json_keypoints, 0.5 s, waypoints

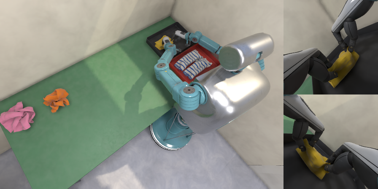R 628 -190 867, 29 20 -93, 90 29 34, 0, tips 15 35 125, 21 50 125, 4 51 126. L 619 -97 857, 33 -19 -93, -90 23 -36, 1, tips 15 -31 124, 20 -46 124, 5 -47 126. Base. Camera -41 664 1939, 28 -30 -91, -49 -86 13
{"right": {"points": [593.0, -214.3, 979.3, 619.4, -193.3, 863.7, 637.3, -187.6, 870.5], "thumb": [14.9, 35.4, 125.0], "index": [21.2, 49.8, 125.5], "middle": [3.8, 50.6, 126.3]}, "left": {"points": [580.0, -74.9, 968.2, 609.7, -94.8, 853.2, 628.3, -99.5, 860.7], "thumb": [15.1, -30.8, 124.5], "index": [20.5, -46.2, 124.2], "middle": [4.8, -46.7, 125.5]}, "base": [0.0, 0.0, 0.000]}

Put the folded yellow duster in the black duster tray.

{"right": {"points": [564.1, -219.0, 958.0, 584.8, -200.0, 840.9, 603.2, -195.0, 846.7], "thumb": [16.1, 50.8, 120.0], "index": [19.9, 39.3, 121.3], "middle": [4.4, 45.2, 123.3]}, "left": {"points": [556.7, -77.5, 951.3, 580.5, -98.7, 835.2, 598.7, -103.9, 841.6], "thumb": [16.5, -48.4, 119.6], "index": [19.9, -35.9, 120.5], "middle": [5.0, -41.7, 122.9]}}
